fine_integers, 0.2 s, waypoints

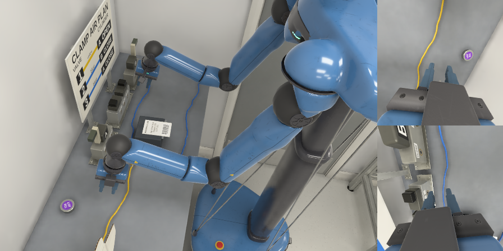R 582 -251 123, 24 -14 -96, -97 -10 -23, 30. L 570 284 123, 21 13 -97, 96 13 23, 30. Base. Camera 295 773 1109, 4 -64 -77, -98 -16 8
58228,-25150,12279,-22458,20626,-4204,3046,56980,28424,12255,19929,23024,3716,3046,0,0,0

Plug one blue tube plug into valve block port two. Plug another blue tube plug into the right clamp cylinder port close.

58234,-25655,12264,-22452,20624,-4200,3046,57002,27986,12278,19963,22960,3784,3047,-13,-24,0
